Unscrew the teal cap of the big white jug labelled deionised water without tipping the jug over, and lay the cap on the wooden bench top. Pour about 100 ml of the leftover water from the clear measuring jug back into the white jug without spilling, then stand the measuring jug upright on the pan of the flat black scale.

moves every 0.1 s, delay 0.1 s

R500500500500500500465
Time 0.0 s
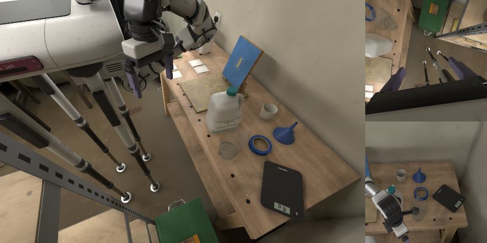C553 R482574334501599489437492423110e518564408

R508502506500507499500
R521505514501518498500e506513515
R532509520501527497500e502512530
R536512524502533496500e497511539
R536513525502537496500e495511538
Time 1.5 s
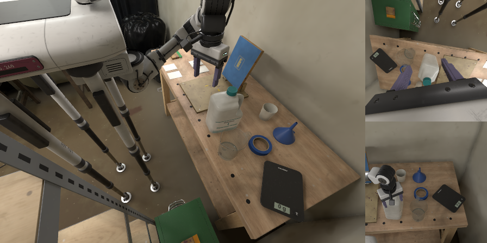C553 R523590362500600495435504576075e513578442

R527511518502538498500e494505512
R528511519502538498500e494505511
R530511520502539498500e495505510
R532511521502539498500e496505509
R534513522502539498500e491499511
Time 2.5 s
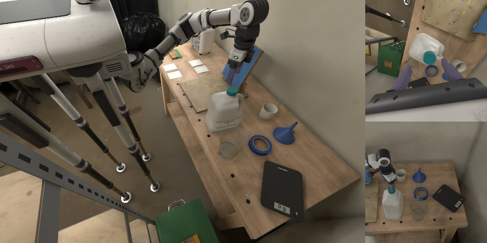C553 R555604385499600499558501581075e506580453

R506505503
hold
hold
R500502500500500500497
R500512497
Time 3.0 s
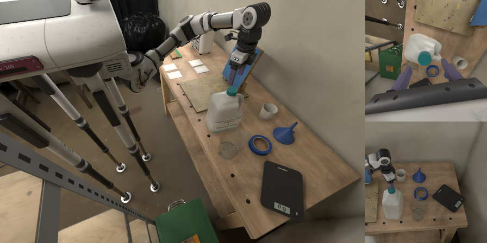C553 R558607386500600500564500576075e507583453

R500523494
R500530493
R500531495e498507506
R500527498e494498506
R500520500e495498505
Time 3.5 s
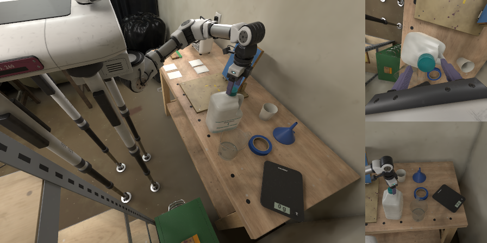C553 R558620384500600500565500576072e507587455

R500511500
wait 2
R500500500500500500460
R500500500500500500460
R500500500500500500460
hold
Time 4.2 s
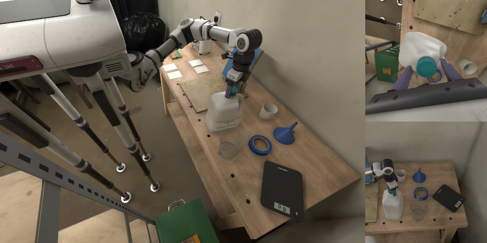C553 R558624384500600500564500576072e506587456

R500500500500500500460
R500500500500500500460
R500500500500500500490
R500500500500500500490
R500500500500500500490
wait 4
R500506500
R500512500
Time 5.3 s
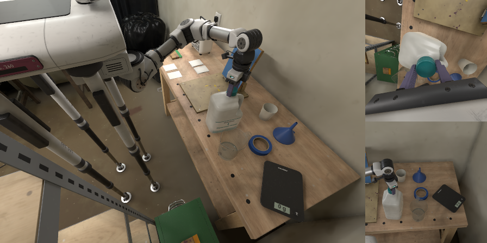C553 R558624384500600500564500576046e506587456

R500517499
R500522499500499500500
R500523500500495500500
R500523500500489501500
R500523499500480502500
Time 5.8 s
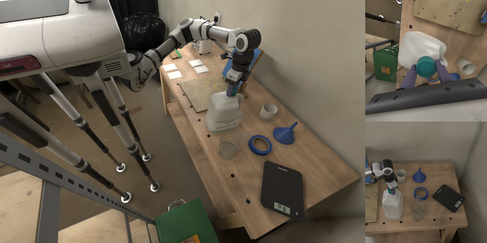C553 R558624384501600500562499579046e506587456

R501523499500473502500
R501523499499468502500
R500523499499467502500
R500523499499478502500
hold
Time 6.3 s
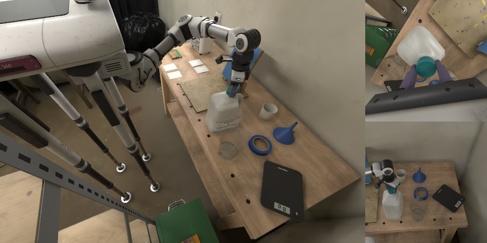C553 R558624384502600501518499598046e505584456

hold
R500523499499483502500
R500521499499467502500
R500514498499468502500
R500506498498474502500
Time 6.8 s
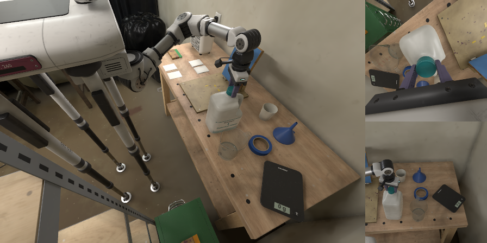C553 R558624384502600501486499599046e504581455

R500505498498466502500e498498501
R500505498498454501500e499501501
R500505498497449501500e499500501
R500505498497448501500e501504502
R500505498497447501500e499501502
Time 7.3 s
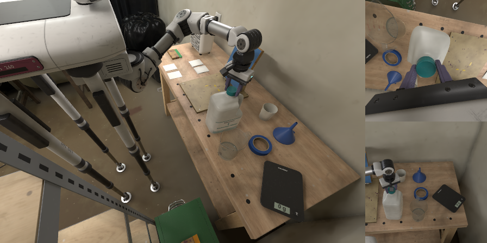C553 R558624384501600502422499563046e502578455

R501505498497447500500e500506504
R501505498498448500500e500504503
R501505498498448500500e501508504
R501505498498447499500e499504503
R501505498498447499500e499504503
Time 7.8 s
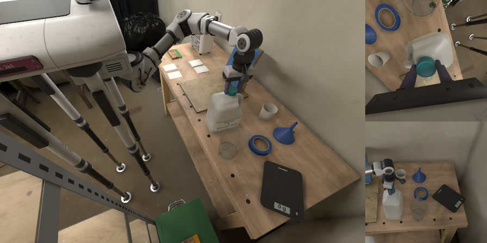C553 R557624384499600502404500472046e503578455

R501506498498448499500e499503503
R501506498498448499500e500505503
R501506499499447499500e500504503
R502506499499447500500e499501502
R502506499499448500500e500503502
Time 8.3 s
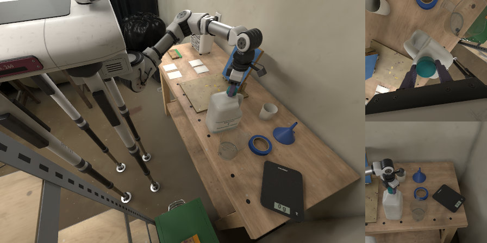C553 R557624384499600501469501405046e503578455

R502506499499448499500e498500502
R502506499499447500500e500504502
R502506499499447500500e500502501
R502506499499447500500e501507503
R501507499499447500500e500503502
